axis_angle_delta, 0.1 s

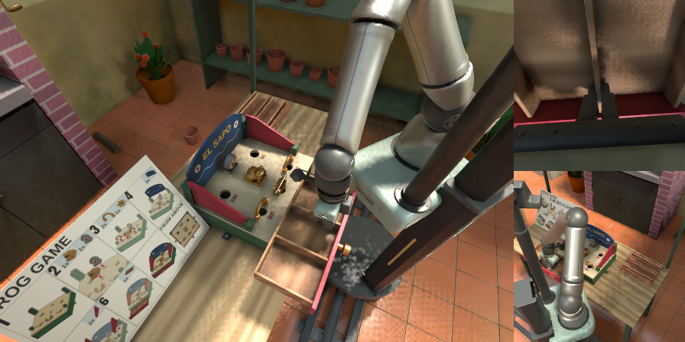R -14 368 134, -14 -10 -99, 57 -82 0, 5. Base. Camera -218 681 752, 56 -28 -78, -46 -89 -1

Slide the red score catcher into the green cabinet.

position: 0.0 0.0 0.1; rotation: 0.99 0.14 0.03 0.3; gripper: 0.0
base: 3.0 -4.4 0.0
